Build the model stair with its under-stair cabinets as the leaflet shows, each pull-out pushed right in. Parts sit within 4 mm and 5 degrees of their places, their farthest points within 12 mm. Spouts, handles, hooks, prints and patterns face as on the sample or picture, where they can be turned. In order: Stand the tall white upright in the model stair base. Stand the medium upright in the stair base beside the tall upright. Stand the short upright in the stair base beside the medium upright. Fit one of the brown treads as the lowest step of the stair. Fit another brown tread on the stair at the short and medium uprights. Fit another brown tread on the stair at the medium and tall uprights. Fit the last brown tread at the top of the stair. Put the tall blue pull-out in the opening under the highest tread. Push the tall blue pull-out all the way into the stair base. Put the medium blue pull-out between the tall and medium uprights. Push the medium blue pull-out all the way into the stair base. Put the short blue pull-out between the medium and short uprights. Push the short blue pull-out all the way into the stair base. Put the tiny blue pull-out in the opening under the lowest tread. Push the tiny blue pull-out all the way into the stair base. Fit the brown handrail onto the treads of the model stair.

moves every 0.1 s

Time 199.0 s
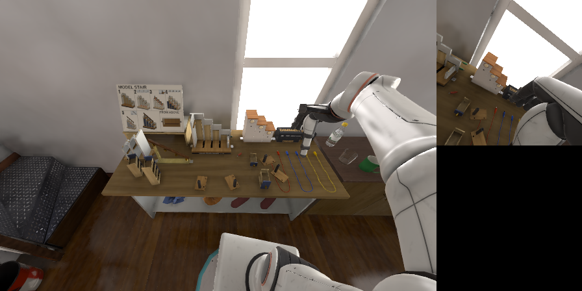C545 R583607365500600500516500599136t521485675i530648677m506649678r482650673l460647646e536536239

hold
B500502500
B501508502
B501517503
B501526505
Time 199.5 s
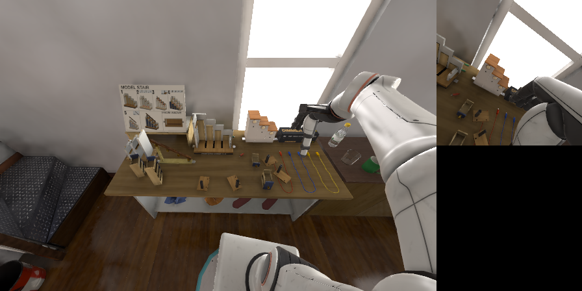C545 R582607365500600500516500599136t521485675i530648677m506649678r482650673l460647646e535536239

R498499500 B502533506
B502540508
B503547509
B503552510
B503558511
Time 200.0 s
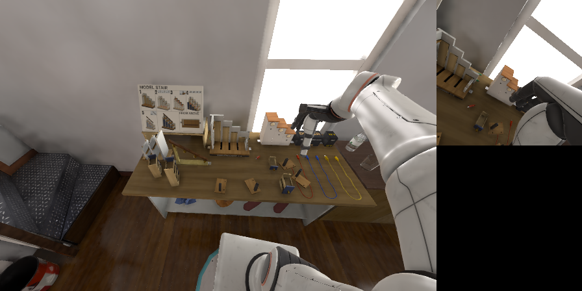C545 R583607365500600500516500599136t521485675i530648677m506649678r482650673l460647646e539536238

B503562512
B503566513
B503568513
B504570513
B504570513
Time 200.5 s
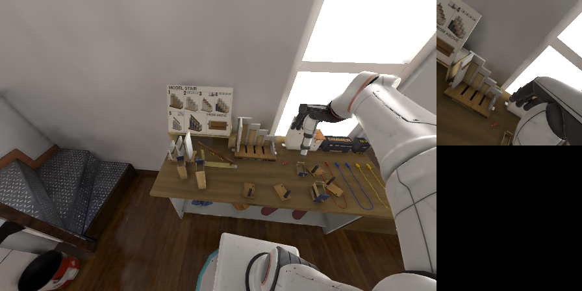C545 R583607365500600500516500599136t521485675i530648677m506649678r482650673l460647646e539536238

B504570513
R500500499 B503568513
B503566513
B503563513
B503559512
